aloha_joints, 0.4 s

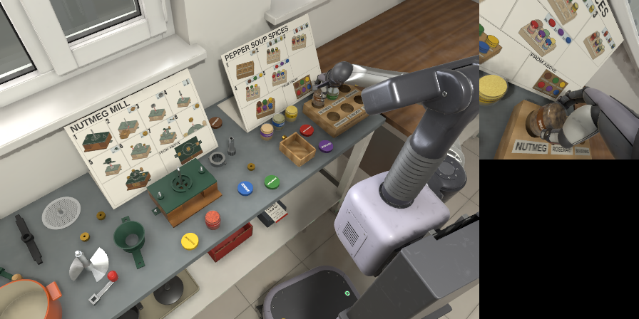R joints 95 50 73 82 62 55 -120, 627 -246 102, 0 -1 -100, 97 -26 0, 40, tips 12 14 105, 20 67 105, 5 66 105, -8 37 47. Torso joints 688. Base. Camera -172 446 1019, 55 -25 -79, -41 -91 0
[1.661, 0.871, 1.268, 1.438, 1.089, 0.955, -2.093, 0.50, 0.012, 0.014, 0.105, 0.020, 0.067, 0.105, 0.005, 0.066, 0.105, -0.008, 0.037, 0.047, 0.688, 0.000, 0.000, 0.000]

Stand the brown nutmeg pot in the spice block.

[1.636, 0.874, 1.286, 1.437, 1.070, 0.952, -2.088, 0.31, 0.015, 0.050, 0.092, 0.018, 0.045, 0.100, 0.005, 0.046, 0.099, -0.008, 0.037, 0.047, 0.687, 0.000, 0.000, 0.000]
